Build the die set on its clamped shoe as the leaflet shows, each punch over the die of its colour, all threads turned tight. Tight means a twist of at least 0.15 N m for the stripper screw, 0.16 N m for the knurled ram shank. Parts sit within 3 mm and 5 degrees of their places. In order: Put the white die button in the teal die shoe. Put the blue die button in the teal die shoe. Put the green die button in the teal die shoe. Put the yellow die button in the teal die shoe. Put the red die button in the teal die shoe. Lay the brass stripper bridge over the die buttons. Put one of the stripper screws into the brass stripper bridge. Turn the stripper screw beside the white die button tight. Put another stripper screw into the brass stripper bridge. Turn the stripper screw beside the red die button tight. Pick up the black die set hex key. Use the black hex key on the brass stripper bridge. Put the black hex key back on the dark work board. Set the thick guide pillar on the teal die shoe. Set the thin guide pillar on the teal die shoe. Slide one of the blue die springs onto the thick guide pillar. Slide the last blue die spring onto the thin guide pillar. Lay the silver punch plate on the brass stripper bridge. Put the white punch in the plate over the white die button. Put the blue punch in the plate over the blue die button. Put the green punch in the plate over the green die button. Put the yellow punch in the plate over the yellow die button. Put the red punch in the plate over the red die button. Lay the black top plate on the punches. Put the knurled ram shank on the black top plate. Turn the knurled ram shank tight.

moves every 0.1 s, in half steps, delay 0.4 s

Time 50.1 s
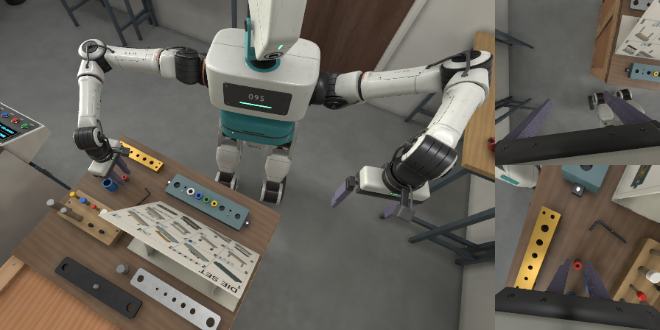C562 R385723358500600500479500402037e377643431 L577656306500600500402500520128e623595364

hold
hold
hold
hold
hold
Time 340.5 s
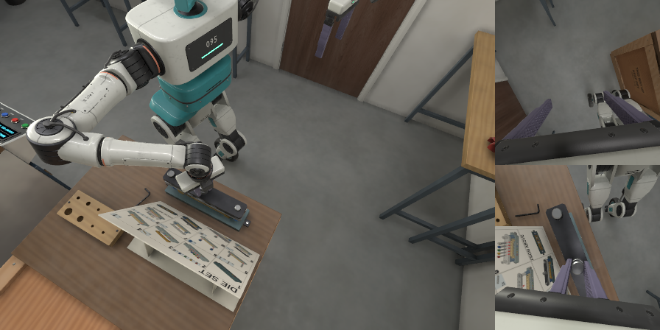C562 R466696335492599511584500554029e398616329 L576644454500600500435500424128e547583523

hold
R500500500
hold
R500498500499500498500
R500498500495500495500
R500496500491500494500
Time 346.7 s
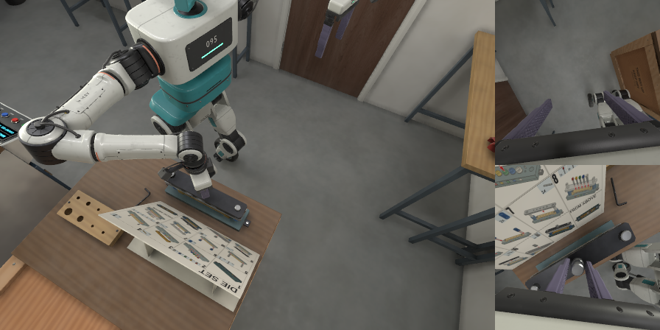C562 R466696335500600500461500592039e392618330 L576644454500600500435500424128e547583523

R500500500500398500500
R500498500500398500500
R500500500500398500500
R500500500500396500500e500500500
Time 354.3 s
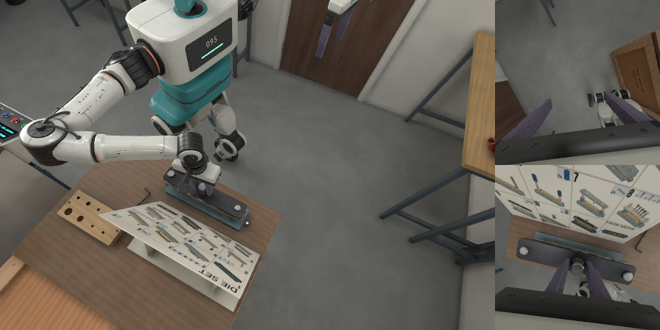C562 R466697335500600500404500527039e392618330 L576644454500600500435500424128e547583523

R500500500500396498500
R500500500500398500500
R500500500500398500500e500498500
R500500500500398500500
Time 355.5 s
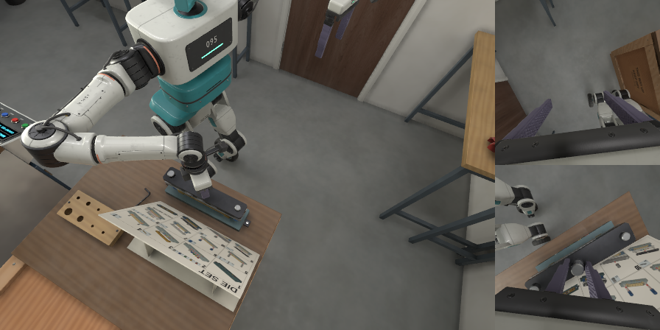C562 R466697335500600500547500412039e392620330 L576644454500600500435500424128e547583523

R500500500500396502500
R498500500500398502500
R500500500500398500500e502498500
R500500500500404500500
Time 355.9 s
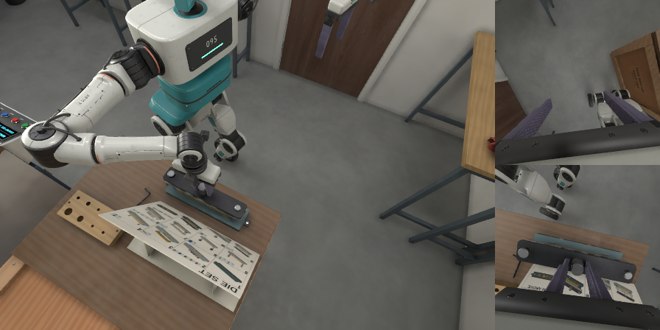C562 R466697335500600500595500470039e392620330 L576644454500600500435500424128e547583523

R500500500500440500500
R500500500
hold
R500500500500500500461
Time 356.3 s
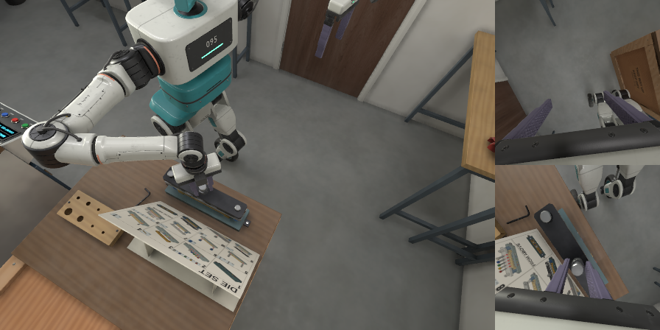C562 R466697335500600500589500546039e392620330 L576644454500600500435500424128e547583523

R500500500
hold
hold
hold
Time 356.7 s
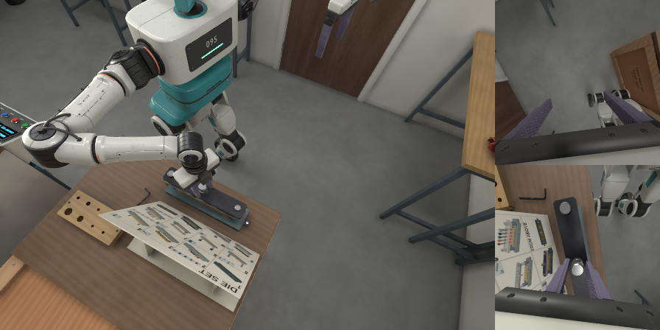C562 R466697335500600500573500568039e392620330 L576644454500600500435500424128e547583523

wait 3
R500500500500544500500
R500500500500588500500
R500500500500602500500e502494500
R500500500500602500500
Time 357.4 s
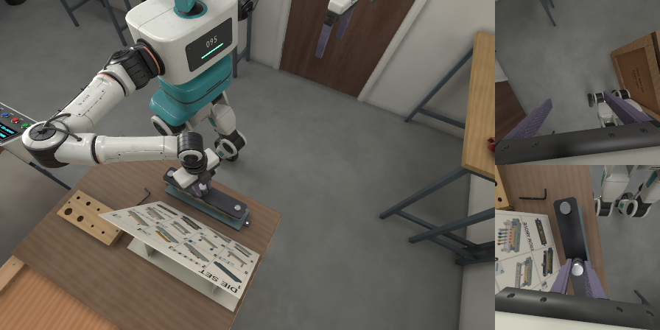C562 R466697335500600500573500568029e392620330 L576644454500600500435500424128e547583523

R500500500500602500500
R500500500500602500500
R500500500500602500500e498492501
R500500500500602500500
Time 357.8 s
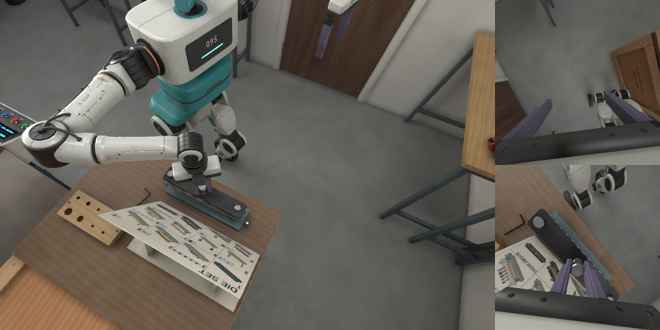C562 R466697335500600500599500513029e392620330 L576644454500600500435500424128e547583523

R500500500500604500500
R500500500500604500500
R500500500500602500500
R500500500500602500500e502496500
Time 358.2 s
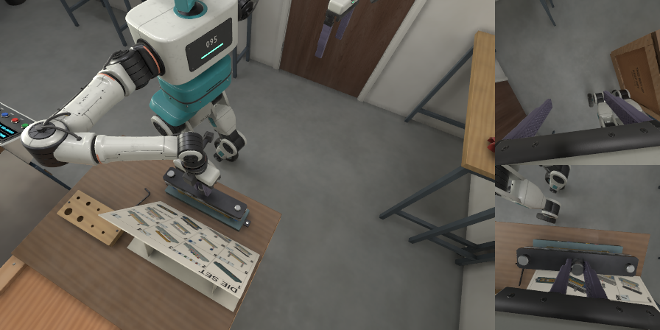C562 R466697335500600500580500440029e392620330 L576644454500600500435500424128e547583523

R500500500500602500500
R500500500500602500500
R500500500500602500500e502496500
R500500500500604500500
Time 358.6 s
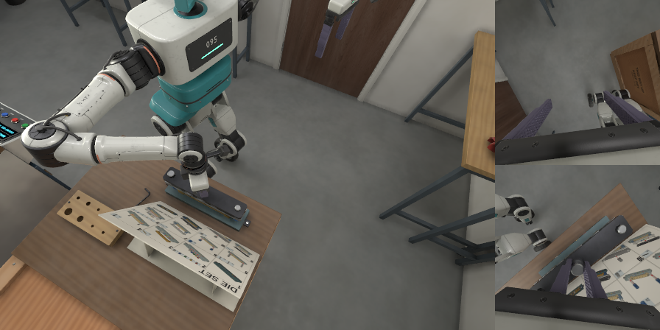C562 R466697335500600500515500401029e392620330 L576644454500600500435500424128e547583523

R500500500500604500500
R500500500500602500500
R500500500500602500500e504494501
R500500500500602500500
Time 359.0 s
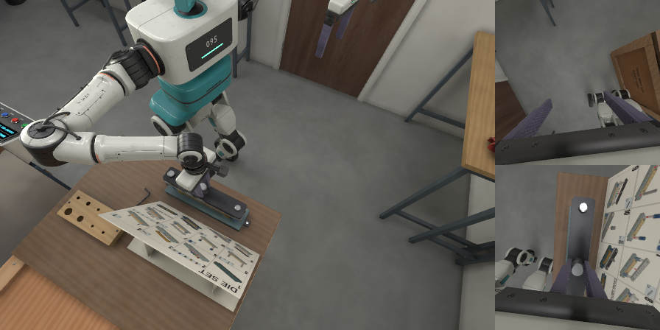C562 R466697335500600500441500419029e392619330 L576644454500600500435500424128e547583523

R500500500500602500500
R500500500500604500500
R500500500500604500500e504494501
R500500500500602500500
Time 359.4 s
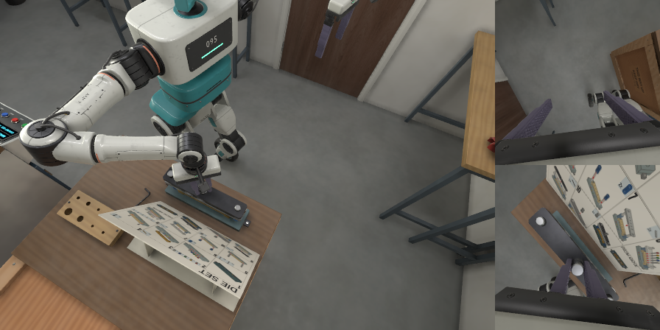C562 R466697335500600500401500484029e392619330 L576644454500600500435500424128e547583523

R500500500500602500500
R500500500500596500510
R500500500500560500500
hold
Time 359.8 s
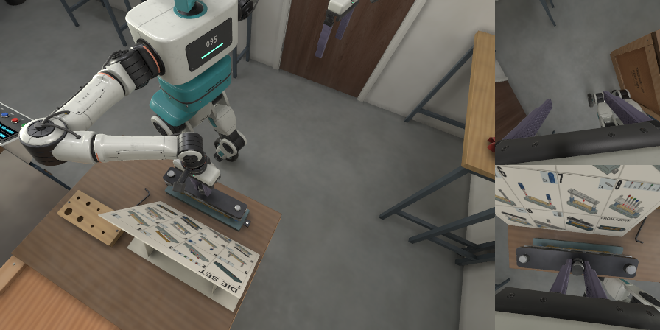C562 R466697335500600500419500558029e392618330 L576644454500600500435500424128e547583523

hold
R500500500500500500500
hold
R500500500500492500500e504492501
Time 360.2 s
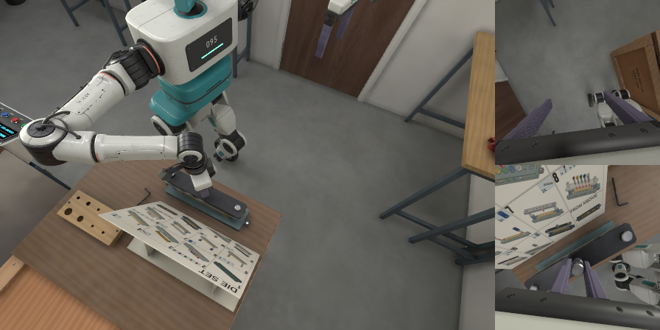C562 R466697335500600500461500592029e392618330 L576644454500600500435500424128e547583523

R500500500500456500500
R500500500500418500500
R500500500500402500500
R500500500500398500500e500500500
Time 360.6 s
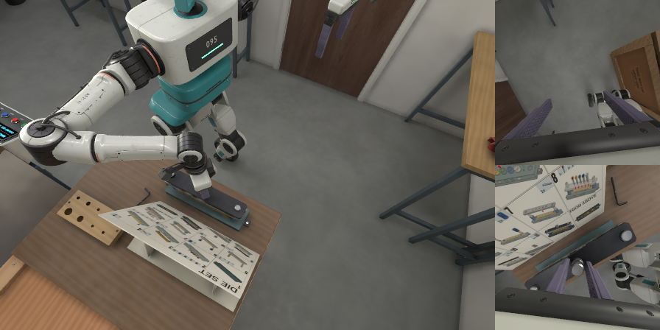C562 R466697335500600500461500592039e392618330 L576644454500600500435500424128e547583523

R500500500500398500500
R500500500500398500500
R500500500500398500500
R500500500500398500500e502498500
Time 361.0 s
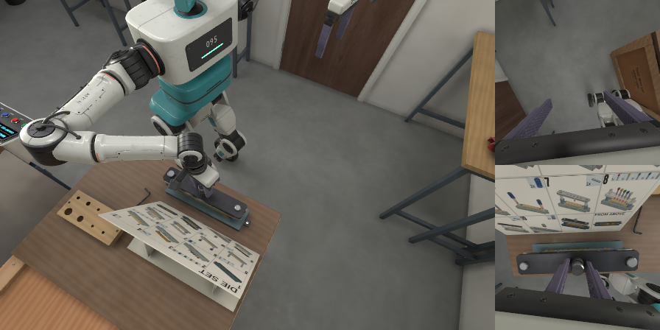C562 R466697335500600500416500554039e392618330 L576644454500600500435500424128e547583523

R500500500500398500500
R500500500500396500500
R500500500500396500500
R500500500500398498500e498498501
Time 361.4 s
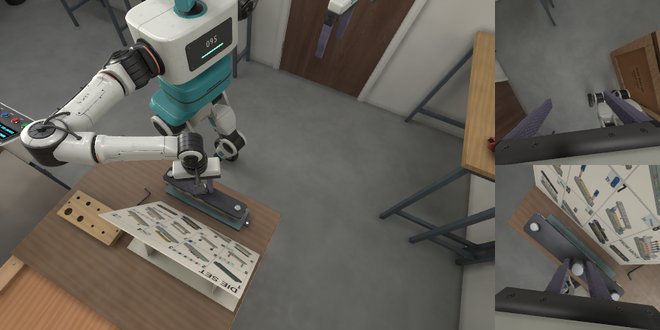C562 R466697335500600500402500479039e392619330 L576644454500600500435500424128e547583523

R500500500500398500500
R500500500500398500500
R500500500500398500500
R500500500500398500500
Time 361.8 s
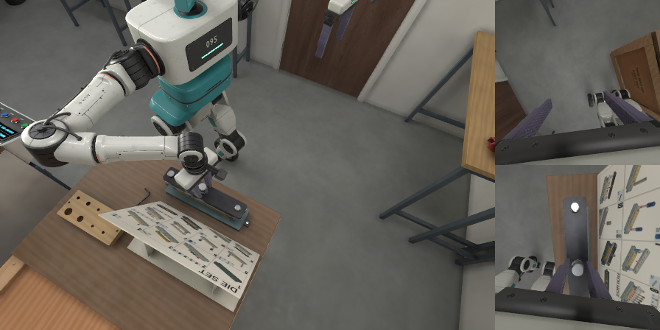C562 R466697335500600500446500416039e392619330 L576644454500600500435500424128e547583523

R500500500500398500500e502496500
R500500500500398500500
R500500500500398500500
R498500500500398500500
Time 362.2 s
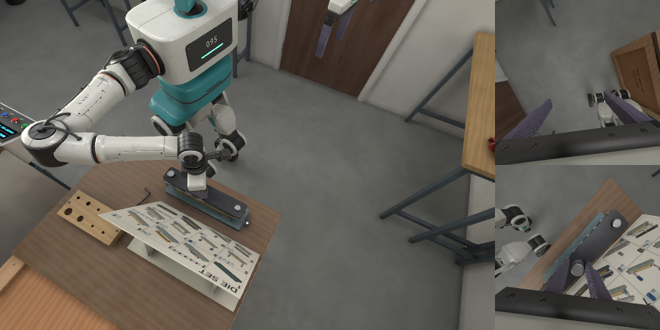C562 R466697335500600500520500402039e392620330 L576644454500600500435500424128e547583523

R500500500500396500500
R500500500500396502500e506494499
R500500500500398502500
R500500500500398500500
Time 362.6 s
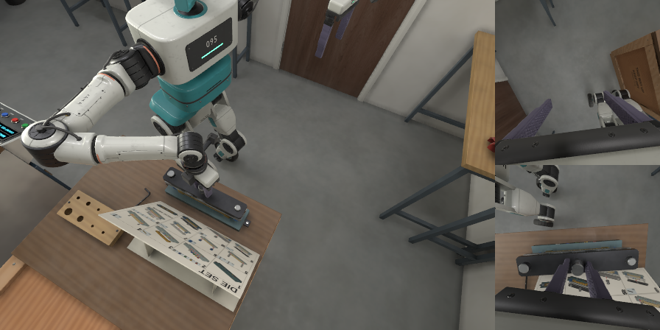C562 R466697335500600500583500444039e392620330 L576644454500600500435500424128e547583523

R500500500500398500500
R500500500500406500500
R500500500500440500500
hold
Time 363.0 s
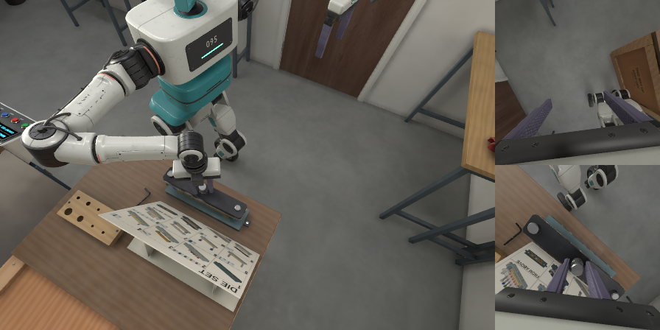C562 R466697335500600500598500519039e392620330 L576644454500600500435500424128e547583523

hold
R500500500500500500461
hold
hold
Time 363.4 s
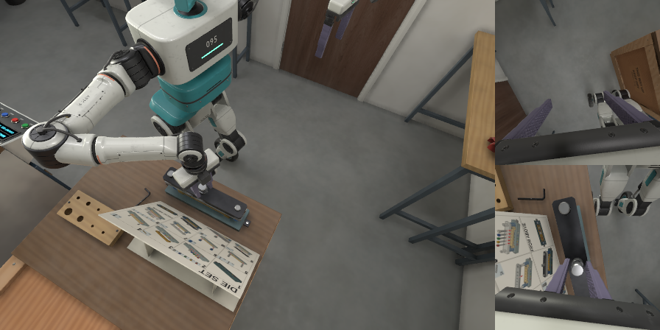C562 R466697335500600500574500568039e392621329 L576644454500600500435500424128e547583523

hold
hold
hold
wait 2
R500500500500544500500e504490501
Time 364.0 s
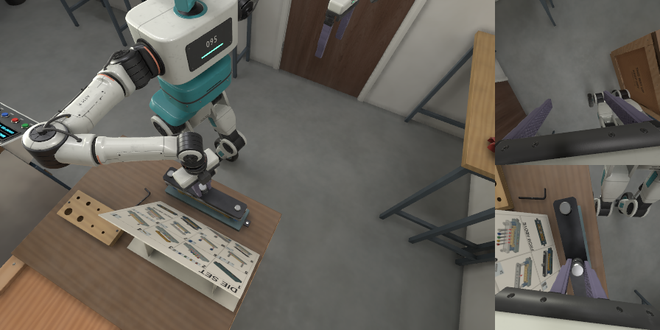C562 R466697335500600500573500568029e392621329 L576644454500600500435500424128e547583523

R500500500500588500500
R500500500500602500500
R500500500500604500500
R500500500500604500500e502496500
R500500500500604500500
R500500500500604500500
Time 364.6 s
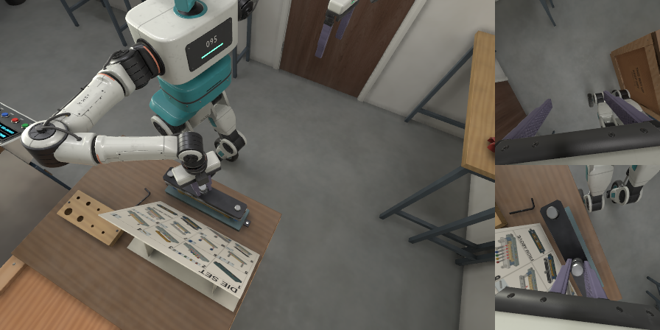C562 R466697335500600500591500541029e392620330 L576644454500600500435500424128e547583523

R500500500500604500500
R500500500500602500500e500496500
R500500500500602500500
R500500500500604500500
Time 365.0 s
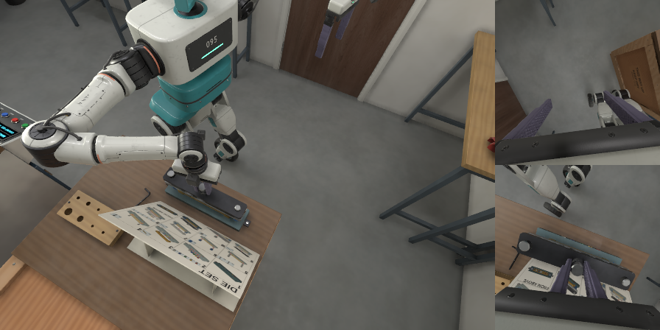C562 R466697335500600500593500464029e392620330 L576644454500600500435500424128e547583523

R500500500500604500500e496494501
R500500500500604500500
R500500500500604500500
R500500500500604500500
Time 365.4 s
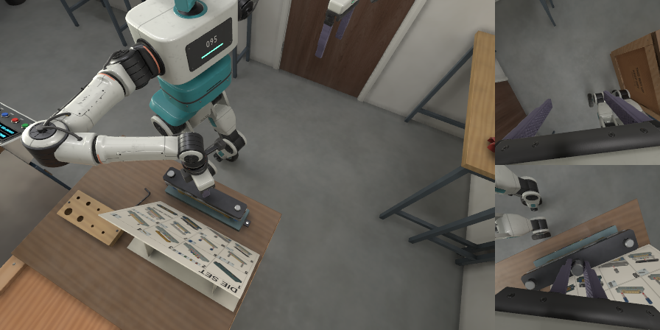C562 R466697335500600500541500409029e392620329 L576644454500600500435500424128e547583523

R500500500500596500500e502496500
R500500500500560500500
hold
hold
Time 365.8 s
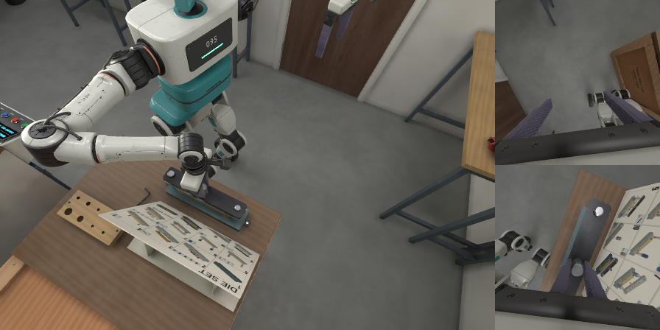C562 R466697335500600500464500407029e392619330 L576644454500600500435500424128e547583523

hold
R500500502500524500500
R500500502500546500500
R500500500500554500500
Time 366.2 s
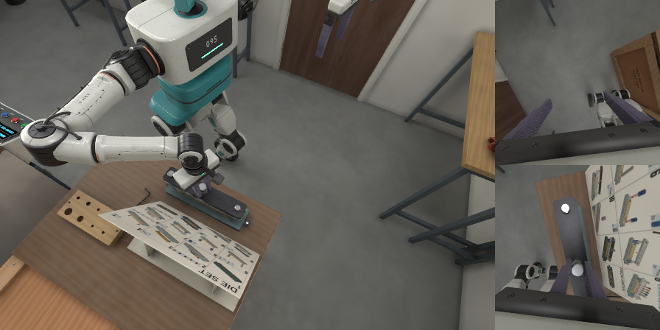C562 R466697335500600500426500432029e392619330 L576644454500600500435500424128e547583523

R500500500500556500500
R500500500500556500500
R500500500500554500500e498492501
R500500500500540500500
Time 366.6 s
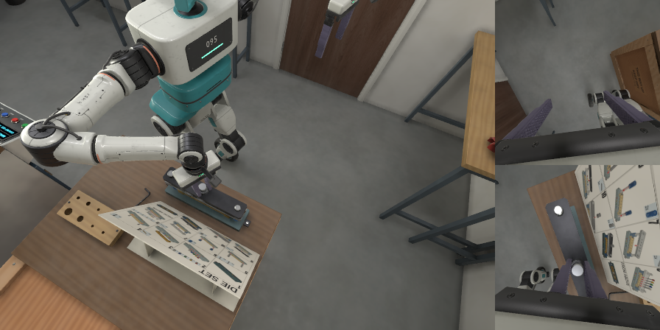C562 R466697335500600500416500446029e392619330 L576644454500600500435500424128e547583523

R500500500500500500500
hold
hold
hold
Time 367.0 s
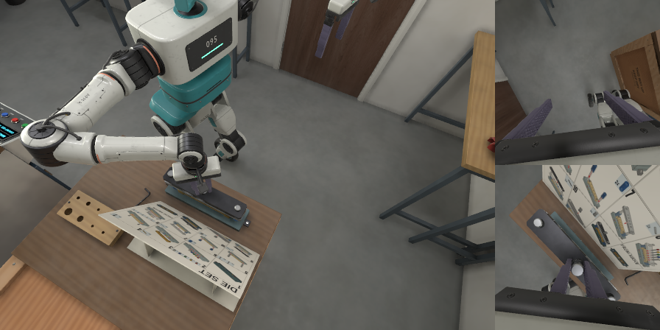C562 R466697335500600500401500483029e392619330 L576644454500600500435500424128e547583523

hold
R500500500500502500500
R500500500500520500500
R500500500500540500500
R500500500500552500500
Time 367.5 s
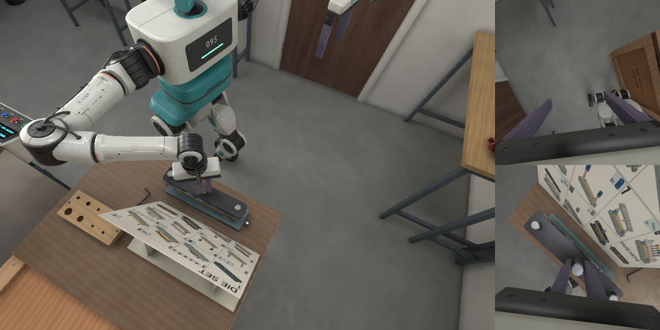C562 R466697335500600500401500484029e392619330 L576644454500600500435500424128e547583523

R500500500500550500510
R500500500500530500509
hold
R500500500500502500500
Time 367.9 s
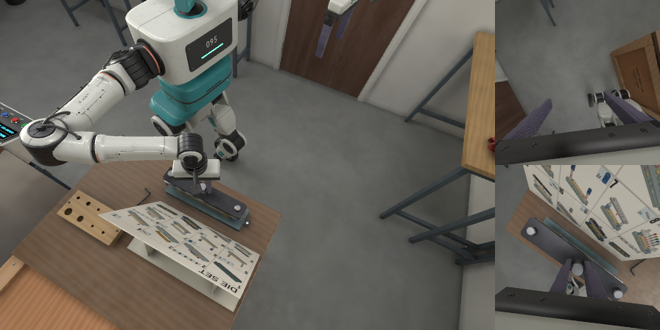C562 R466697335500600500400500503030e392619330 L576644454500600500435500424128e547583523

hold
hold
hold
hold
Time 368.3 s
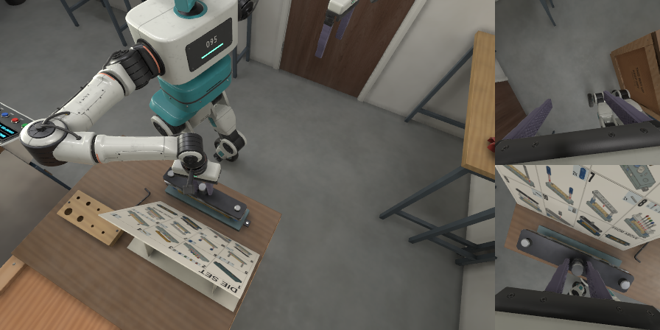C562 R466697335500600500402500521039e392619330 L576644454500600500435500424128e547583523

R500478500
R500454500
R498438500
R490430500500500500531
R467424500
R442426500
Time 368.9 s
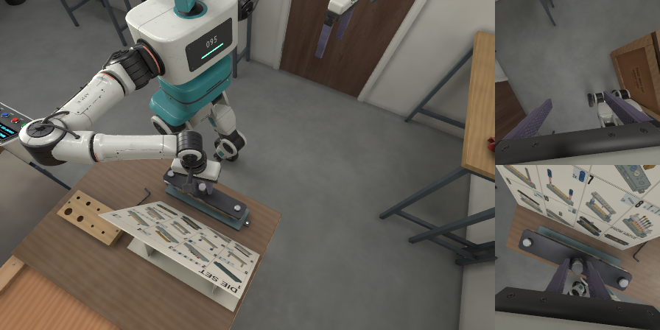C562 R466694335500600500402500522039e392619330 L576644454500600500435500424128e547583523

R424436500
R416452500
R428476499
R449494500
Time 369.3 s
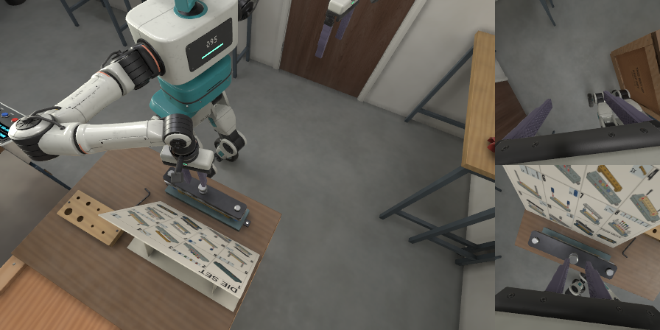C562 R461678335501600500402501522039e388617332 L576644454500600500435500424128e547583523

R473502500
hold
hold
hold
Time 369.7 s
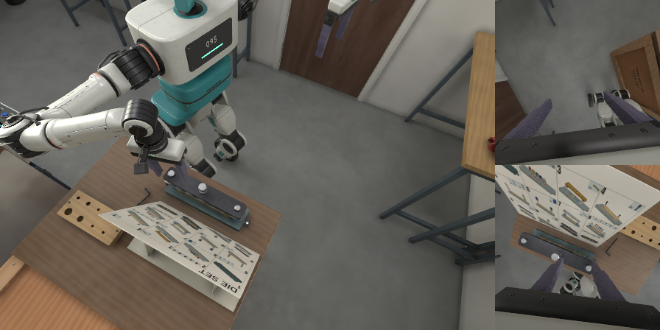C562 R445670335501600500402501522070e374624337 L576644454500600500435500424128e547583523

hold
hold
hold
hold
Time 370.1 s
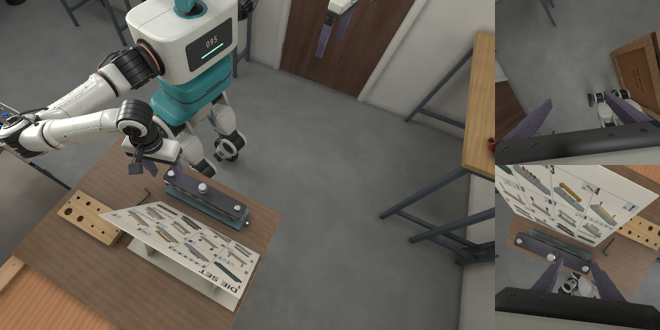C562 R443670335500600500402500522070e372626339 L576644454500600500435500424128e547583523

hold
hold
hold
hold
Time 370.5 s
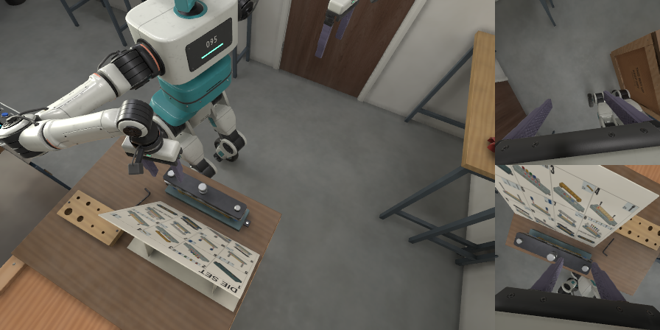C562 R443670335500600500402500522070e372626339 L576644454500600500435500424128e547583523

hold
hold
hold
hold
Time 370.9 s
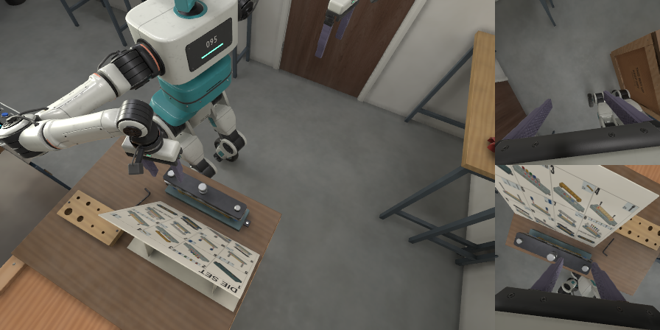C562 R443670335500600500402500522070e372626339 L576644454500600500435500424128e547583523

done
